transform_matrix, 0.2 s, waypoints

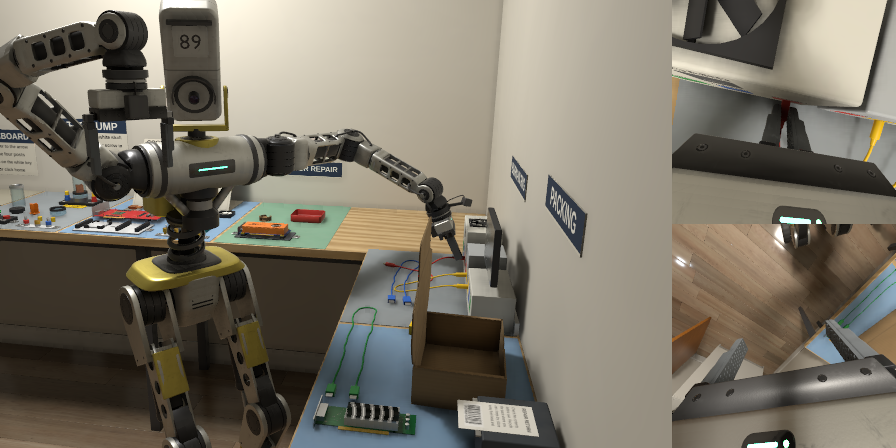R 368 -284 428, 0 0 -100, 0 100 0, 110. L 311 671 54, 33 28 -90, 64 -77 -1, 10. Base. Camera 1325 -649 596, -74 62 -27, 64 77 1
right matrix: -1.000 0.001 0.001 0.368 0.001 1.000 0.001 -0.284 -0.001 0.001 -1.000 0.428; gripper: 0.110
left matrix: 0.692 0.643 0.329 0.311 0.577 -0.766 0.284 0.671 0.434 -0.007 -0.901 0.054; gripper: 0.010
base: 0.000 0.000 0.000

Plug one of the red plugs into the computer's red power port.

right matrix: -1.000 0.001 0.000 0.369 0.001 1.000 0.000 -0.284 0.000 0.000 -1.000 0.428
left matrix: 0.691 0.642 0.331 0.312 0.577 -0.766 0.282 0.670 0.435 -0.004 -0.901 0.054; gripper: 0.026
base: 0.000 0.000 -0.001
